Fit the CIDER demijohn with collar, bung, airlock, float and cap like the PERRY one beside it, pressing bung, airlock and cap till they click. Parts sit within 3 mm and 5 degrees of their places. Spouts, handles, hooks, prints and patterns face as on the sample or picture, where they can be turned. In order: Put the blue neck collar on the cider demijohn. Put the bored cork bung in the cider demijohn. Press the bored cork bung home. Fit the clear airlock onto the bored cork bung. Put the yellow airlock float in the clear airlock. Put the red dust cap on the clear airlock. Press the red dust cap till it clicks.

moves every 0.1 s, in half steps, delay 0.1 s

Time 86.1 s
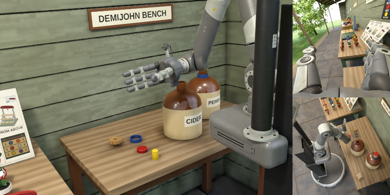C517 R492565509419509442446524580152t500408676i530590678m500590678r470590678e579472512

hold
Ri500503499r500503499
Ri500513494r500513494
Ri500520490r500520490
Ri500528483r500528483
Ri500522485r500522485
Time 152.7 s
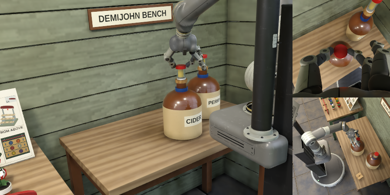C517 R535567580499581559600500501042t500465676i530594677m500530678r470598675e608467487

R502494500t500497500m500502500
R504486501t500496500m500503500
R508480499t500494500i500509496m500508500r500508496e525506506
R520478499t500496500i500517491r500515491e538508503
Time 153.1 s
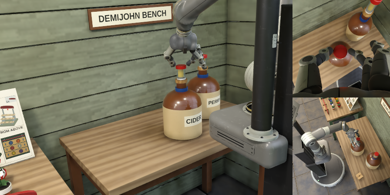C517 R536565580500581559600500501048t500461676i530595677m500533678r470598675e609467487

R531478499t500498500i500517490m500505500r500515490e535506486
R535486498i500515490r500513491e520502469
R533496498i500513490r500513490e503500460
R527504499i500512491r500510492e494498462
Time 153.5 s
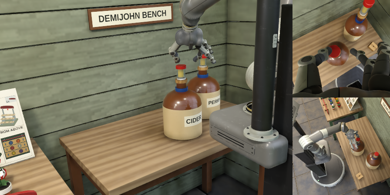C517 R543561579499581559600500501057t500459676i530614665m500539678r470616665e616469484

R519510497i500508493r500507494e494498477
R511514498e492498488
R504516499i500502498e487498494
R500518498e486498498
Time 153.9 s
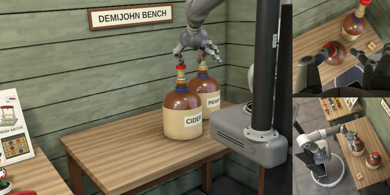C517 R546563579499581559600500501057t500459676i530623658m500539678r470624658e615468478

R502526498
R503532496
R503536496
R501538494
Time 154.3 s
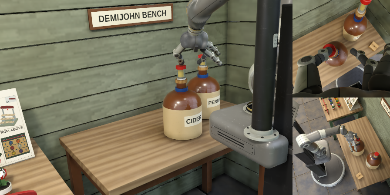C517 R546564579496580560600504500056t500460675i530624657m500539678r470624657e615468477

R503540494
R503540494t500498502
Rt500497502
R503528496
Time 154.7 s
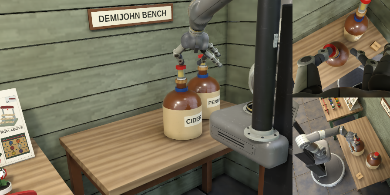C517 R546565579495579561600507500055t500460675i530624657m500539678r470624657e616468477

R502510498t500497503
R500494500
R500482502t500498502
R500480502
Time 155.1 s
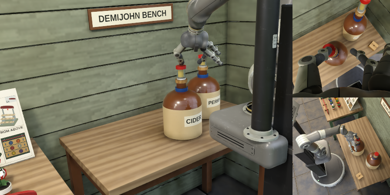C517 R546563579498580559600503500058t500458677i530624657m500539678r470624657e616469477

R500488500t500501499
hold
hold
R500498500
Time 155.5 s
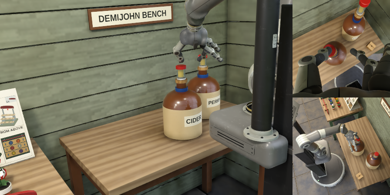C517 R546561579499581559600500501057t500458676i530624657m500539678r470624657e615468477

R500486500t500492500m500509500e492498486
R498472500t500483500m500517500e486498475
R491464494t500476500m500524500e484500473
R483460491t500472499m500527499e484500475
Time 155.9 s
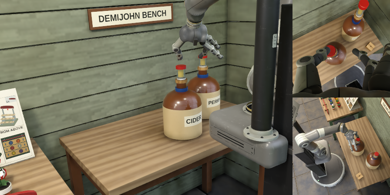C517 R546557579500581559600500501077t500449677i530624657m500550679r470624657e614468474

R476460488t500474499m500527499e488500486
R468462484t500469499m500527500
R461464481t500481501m500520500
R459464479t500489500
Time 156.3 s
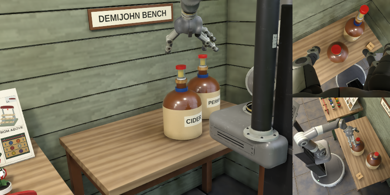C517 R540548576500581559600500501146t500416677i530624657m500585679r470624657e612468471

R465472482t500494499
R476482488t500496499
R489492496
hold
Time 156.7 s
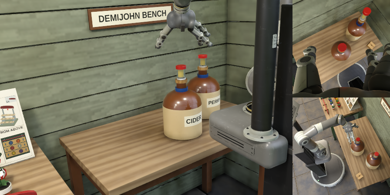C517 R533543572500581559600500501152t500407676i530624657m500591678r470624657e610468472

hold
hold
hold
hold
